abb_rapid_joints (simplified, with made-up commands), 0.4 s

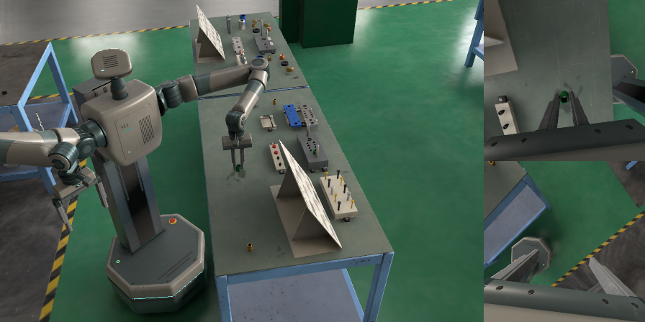R joints -7 120 23 118 -57 87 -144, 422 -428 310, 0 0 -100, 0 -100 0, 128. L joints 104 60 -110 134 -90 79 32, 440 287 73, 0 -1 -100, -64 -77 1, 24. Torso joints 681. Base. Camera 1548 -792 1360, -55 55 -63, 73 68 -5
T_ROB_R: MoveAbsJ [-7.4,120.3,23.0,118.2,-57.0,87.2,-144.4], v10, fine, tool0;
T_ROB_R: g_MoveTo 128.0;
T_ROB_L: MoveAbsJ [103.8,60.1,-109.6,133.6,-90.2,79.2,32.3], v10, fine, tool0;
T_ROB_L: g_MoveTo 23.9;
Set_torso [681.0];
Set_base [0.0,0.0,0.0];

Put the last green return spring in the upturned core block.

T_ROB_R: MoveAbsJ [-7.6,120.3,23.0,118.2,-57.1,87.1,-144.4], v10, fine, tool0;
T_ROB_L: MoveAbsJ [107.0,73.4,-109.8,119.8,-87.6,84.5,5.5], v300, fine, tool0;
T_ROB_L: g_MoveTo 13.8;
